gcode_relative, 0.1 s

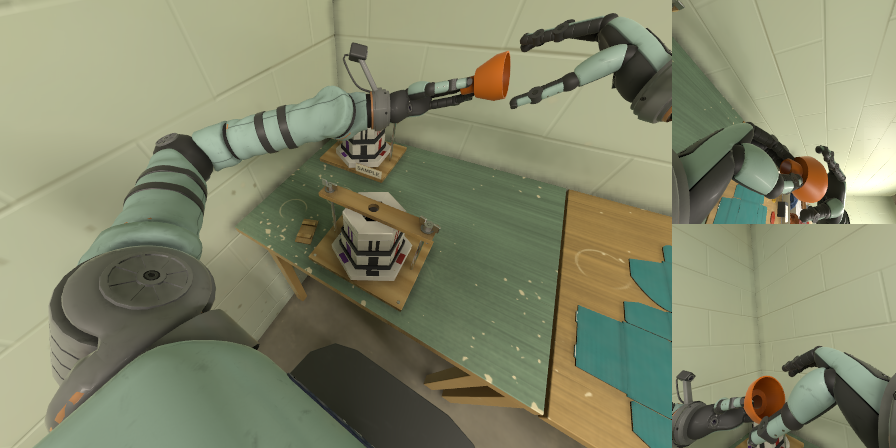R 537 34 441, 0 91 -41, 86 21 46, 77, tips 13 -5 105, 17 83 106, 4 85 105. L 538 97 413, 1 -91 42, -86 20 46, 15, tips 13 -25 105, 17 -52 105, 3 -52 105. Base. Head 34 46. Camera 132 45 567, 47 39 -79, 55 -83 -8

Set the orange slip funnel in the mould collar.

T1 G91 G1 X-0.1 Y7.2 Z-3.0 A0.4 B0.0 C-0.1 S68.2
T1 M100 (middle) 0.0 -1.4 0.0
T2 G91 G1 X0.1 Y0.6 Z-0.1 A0.0 B0.0 C0.0 S0.5
